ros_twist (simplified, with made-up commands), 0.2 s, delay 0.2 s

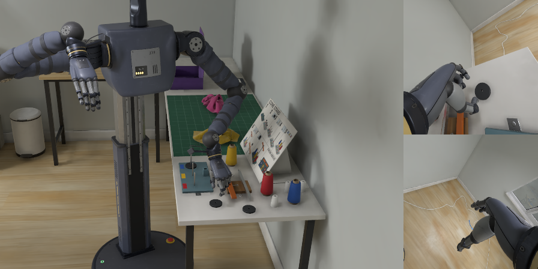R 439 -321 1359, 0 0 -100, 100 0 0, 96, tips 15 -12 123, 21 106 124, 4 106 125, -13 107 122, -28 104 102. L 388 198 845, 0 0 -100, -100 5 0, 34, tips 15 -13 114, 15 -81 116, 6 -43 73, -10 -40 65, -21 -39 59. Base. Camera 1841 -687 1903, -79 44 -42, 47 88 2

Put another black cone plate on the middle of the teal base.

right_twist: {linear: {x: 0.000, y: 0.000, z: 0.000}, angular: {x: 0.00, y: 0.00, z: 0.00}}
right_gripper: {position: 0.096}
right_thumb: {thumb_x: 0.000, thumb_y: 0.000, thumb_z: 0.000}
right_index: {index_x: 0.000, index_y: 0.000, index_z: 0.000}
right_middle: {middle_x: 0.000, middle_y: 0.000, middle_z: 0.000}
right_ring: {ring_x: 0.000, ring_y: 0.000, ring_z: 0.000}
right_little: {little_x: 0.000, little_y: 0.000, little_z: 0.000}
left_twist: {linear: {x: -0.002, y: 0.000, z: -0.004}, angular: {x: 0.00, y: 0.00, z: 0.00}}
left_gripper: {position: 0.038}
left_thumb: {thumb_x: 0.000, thumb_y: 0.000, thumb_z: 0.000}
left_index: {index_x: 0.000, index_y: 0.000, index_z: 0.000}
left_middle: {middle_x: 0.000, middle_y: 0.000, middle_z: 0.000}
left_ring: {ring_x: 0.000, ring_y: 0.000, ring_z: 0.000}
left_little: {little_x: 0.000, little_y: 0.000, little_z: 0.000}
cmd_vel: {linear: {x: 0.000, y: 0.000}, angular: {z: 0.00}}
